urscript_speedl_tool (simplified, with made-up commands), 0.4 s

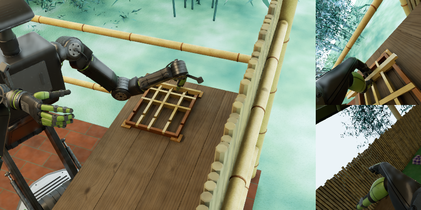R -282 701 810, 96 11 24, 26 -15 -95, 96, tips 15 -12 123, 21 106 124, 4 106 125, -13 107 122, -28 104 102. L 74 1124 1394, -23 97 11, -37 2 -93, 6, tips 15 -36 123, 23 -57 125, 6 -58 124, -10 -40 59, -19 -35 60. Base. Camera 1998, -2 66 75, 100 3 0

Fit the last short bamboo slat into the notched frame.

right: speedl(in_tool([-0.001, 0.001, -0.001, 0.00, 0.00, 0.00]), a=5)
right: rq_move(0)
right: set_thumb([0.000, 0.000, 0.000])
right: set_index([0.000, 0.000, 0.000])
right: set_middle([0.000, 0.000, 0.000])
right: set_ring([0.000, 0.000, 0.000])
right: set_little([0.000, 0.000, 0.000])
left: speedl(in_tool([-0.038, 0.225, 0.016, 0.04, 0.01, -0.02]), a=5)
left: rq_move(255)
left: set_thumb([0.000, 0.000, 0.000])
left: set_index([0.000, 0.000, 0.000])
left: set_middle([0.000, 0.000, 0.000])
left: set_ring([0.000, 0.000, 0.000])
left: set_little([0.000, 0.000, 0.000])
set_base([0.000, 0.000, 0.000])
